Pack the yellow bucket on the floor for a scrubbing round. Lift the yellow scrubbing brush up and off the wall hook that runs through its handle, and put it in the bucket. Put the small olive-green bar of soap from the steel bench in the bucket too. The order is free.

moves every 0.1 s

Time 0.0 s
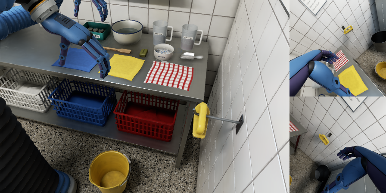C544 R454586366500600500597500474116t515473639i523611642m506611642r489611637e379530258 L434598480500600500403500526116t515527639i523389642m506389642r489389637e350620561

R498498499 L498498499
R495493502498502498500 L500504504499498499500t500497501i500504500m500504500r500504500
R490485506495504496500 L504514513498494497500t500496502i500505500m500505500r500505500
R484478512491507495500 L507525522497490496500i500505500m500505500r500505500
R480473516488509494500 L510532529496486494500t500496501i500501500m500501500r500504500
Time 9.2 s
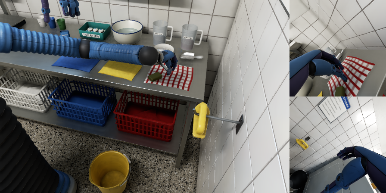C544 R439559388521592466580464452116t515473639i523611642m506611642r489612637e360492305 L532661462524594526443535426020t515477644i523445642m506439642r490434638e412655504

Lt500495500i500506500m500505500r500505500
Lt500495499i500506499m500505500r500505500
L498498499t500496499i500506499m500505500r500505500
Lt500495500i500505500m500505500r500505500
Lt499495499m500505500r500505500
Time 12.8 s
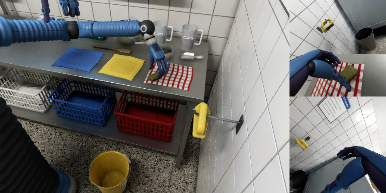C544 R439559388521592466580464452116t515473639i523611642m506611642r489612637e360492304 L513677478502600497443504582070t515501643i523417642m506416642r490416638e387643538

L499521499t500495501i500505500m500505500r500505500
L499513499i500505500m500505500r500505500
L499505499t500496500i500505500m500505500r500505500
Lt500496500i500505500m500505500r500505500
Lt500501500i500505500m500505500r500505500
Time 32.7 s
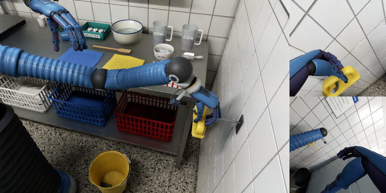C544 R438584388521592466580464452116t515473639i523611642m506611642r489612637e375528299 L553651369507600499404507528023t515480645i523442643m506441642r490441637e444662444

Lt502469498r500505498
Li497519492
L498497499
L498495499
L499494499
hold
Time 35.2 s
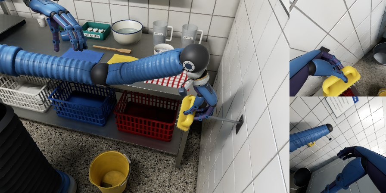C544 R438584388521592466580464452116t515473639i523611642m506611642r489612637e375528299 L541643371474596509408472526024t515480645i523442643m506441642r489441637e448646434

L471490507496501491500e494528528
L465493506495500491500e491532530
L462506498493498495500
L461522489490495501500
L464534481488493504500
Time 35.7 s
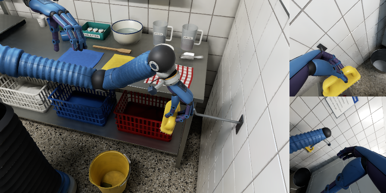C544 R438584388521592466580464452116t515473639i523611642m506611642r489612637e375528299 L523648370482598495405484525024t515480645i524442643m506441642r489441638e443665446

L468538479486491505500
L470540481486489505500
L470541484486488505500
L472543488487488504500
L473546492488488503500
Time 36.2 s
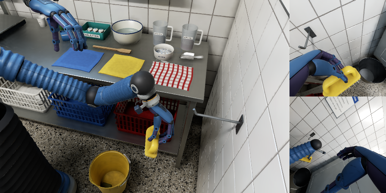C544 R438584389521592466580464452116t515473639i523611642m506611642r489612637e375528299 L508671360480592466402482509024t515480645i524442643m506441642r489441638e429694446

L474549497489487502500
L474551502490486501500
L475552507491485500500
L475552510492485500500
L476552514494485500500e450541518
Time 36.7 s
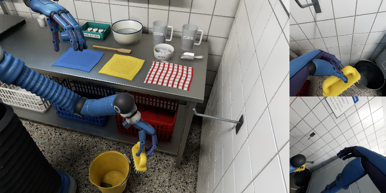C544 R438584388521592466580464452116t515473639i523611642m506611642r489612637e375528299 L497696361490585448402481489024t515480645i524442643m506441642r489441638e405721451

L477551516495486500500
L477550518496486499500
L477550519497486499500
L477549521499486499500
L476547523500487499500
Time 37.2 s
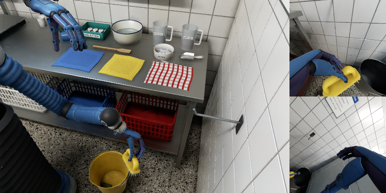C544 R438584388521592466580464452116t515473639i523611642m506611642r489612637e375528299 L485726372507581441409481463024t515480645i524442643m506441642r489441638e376738460

L476546524501487500500e451518516
L475546525502488500500t503470498i497517493r500506497
L475544526504488500500
L473542527505488501500
L473540527506489502500e460507511
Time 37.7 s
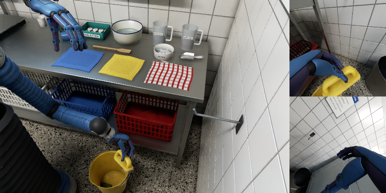C544 R438584388521592466580464452116t515473639i523611642m506611642r489612637e375528299 L472751387519584449420483442024t515480645i524442643m506441642r489441637e350746467

L472539528507490502500e463504512
L471539529509490503500e466503511
L471539528509491504500e469502509
L472539527509492505500e472501508
L473540526509492506500e475500506
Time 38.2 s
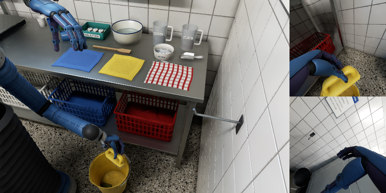C544 R438584388521592466580464452116t515473639i523611642m506611642r489612637e375528299 L457773403520592465432488428024t516480645i524442643m506441642r489441637e331748473

L474542524509493506500e478500505
L477544522509494505500e480500503
L480548519508495505500e484501501
L484549515506496504500e488501499
L489547510504497503500e492501497
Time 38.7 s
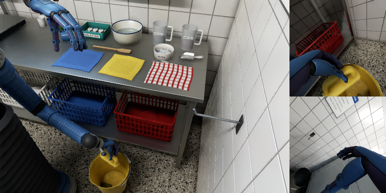C544 R438584388521592466580464452116t515473639i523611642m506611642r489612637e375529299 L447799414515597479440492420024t516480645i524442643m506441642r489441637e321748474

L493541506503498502500e496501496
L496530503
L498519501
L499508500
hold
